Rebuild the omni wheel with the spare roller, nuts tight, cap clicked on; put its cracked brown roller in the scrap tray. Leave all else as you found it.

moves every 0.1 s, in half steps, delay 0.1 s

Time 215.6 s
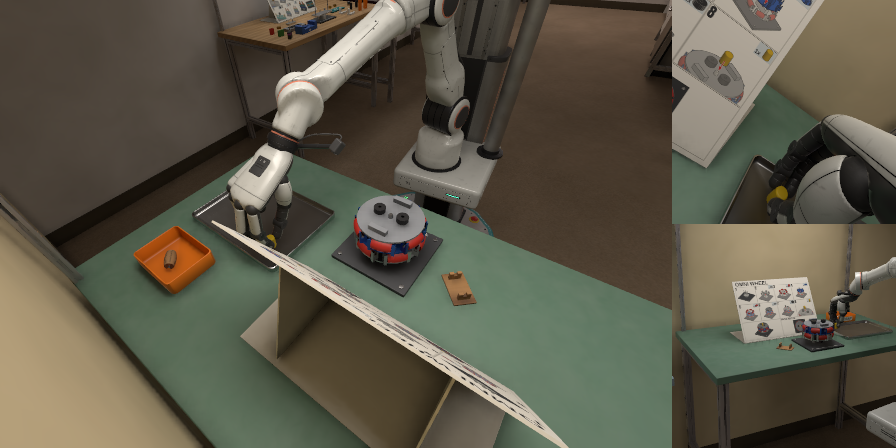C545 R454629372494600493435491425009t522552675i534582677m508582677r486558584l470557576e551543472

Ri498494498r499501497l500501497
hold
Rr500502498l500501498
hold
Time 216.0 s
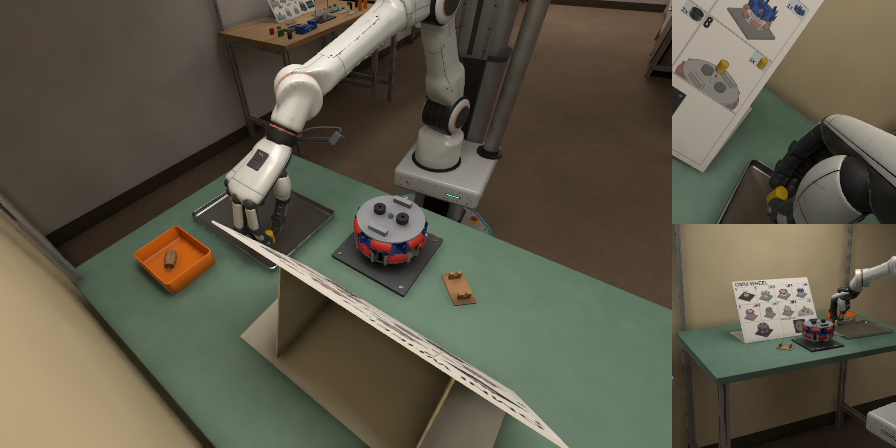C545 R454628372494600493435491425009t521552675i533582677m508582677r486560580l469559572e552543472

hold
hold
R502498500
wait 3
R504474502500502500500
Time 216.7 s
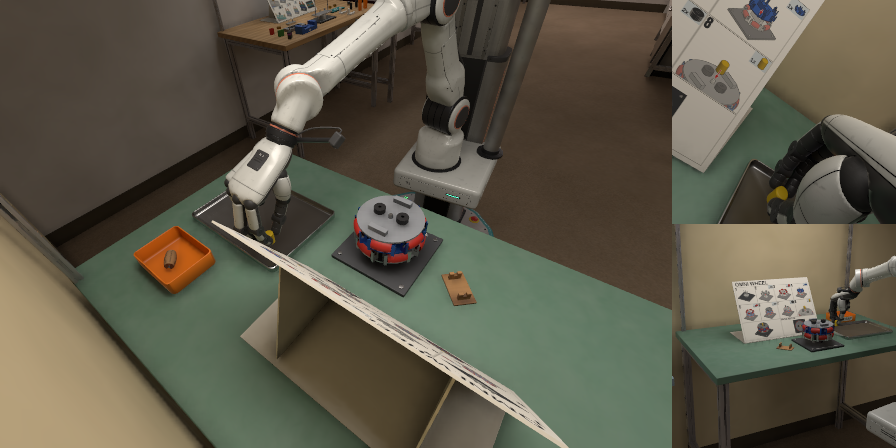C545 R454627372494600493435491425009t521552675i533582677m508582677r486560580l469559572e552543472

R508448502500506500500
R522424500500510500500
R540418497502514500500
R564420495502514500500
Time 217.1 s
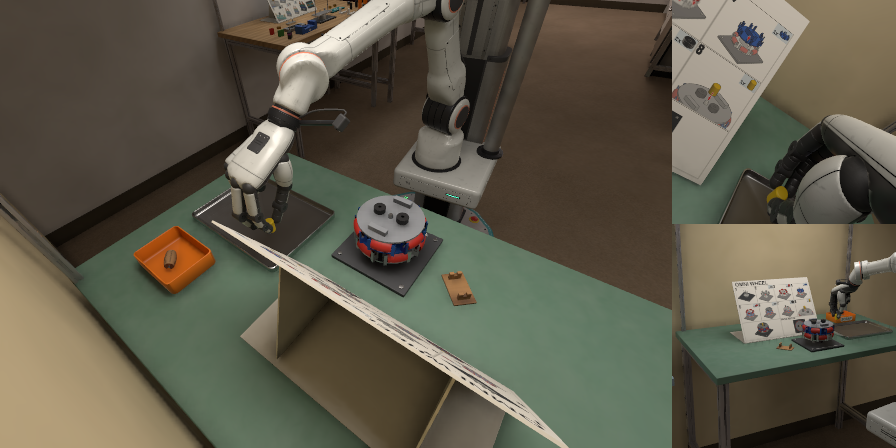C545 R459613372494600493430491430009t521552675i533582677m508582677r486560580l469559572e557541475

R582436495502514500500
R596454496500514500500
R602470494500514500500
R606484494502514500500
